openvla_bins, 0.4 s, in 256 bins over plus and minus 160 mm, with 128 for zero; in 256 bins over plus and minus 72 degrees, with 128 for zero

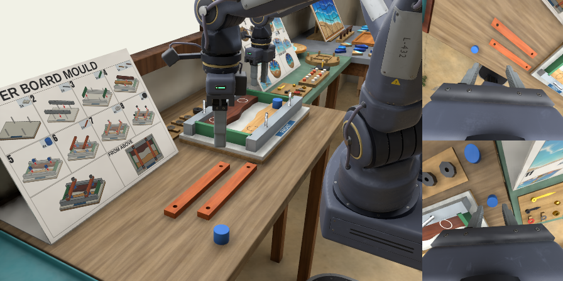R 167 -210 1407, 0 89 45, 71 -32 63, 42. L 17 -16 749, 0 89 45, 3 -45 89, 62. Base. Camera 515, 0 -89 -45

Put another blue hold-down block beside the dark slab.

128 133 131 128 128 128 98 128 128 128 128 128 128 143 128 128 128
